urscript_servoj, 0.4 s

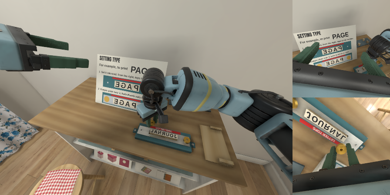R joints 114 15 -80 99 -96 101 -131, 469 -18 904, 2 -3 -100, -56 83 -3, 27. L joints 93 51 -15 132 -104 82 17, 482 206 1190, 74 -56 -37, -65 -75 -17, 110. Torso joints 363. Base. Camera 214 2 1272, 75 2 -66, 2 -100 0
servoj([1.9928, 0.2646, -1.3939, 1.7308, -1.6674, 1.7575, -2.2832]) # right
rq_move(193) # right
servoj([1.6269, 0.8835, -0.2601, 2.3034, -1.8217, 1.4329, 0.3049]) # left
rq_move(0) # left
set_torso([0.363])
set_base([0.000, 0.000, 0.0000])

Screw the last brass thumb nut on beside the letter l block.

servoj([2.0031, 0.1210, -1.4360, 1.6029, -1.6890, 1.7176, -2.7866]) # right
rq_move(202) # right
servoj([1.6272, 0.8826, -0.2606, 2.3033, -1.8219, 1.4326, 0.3049]) # left
set_base([0.000, 0.000, -0.0004])
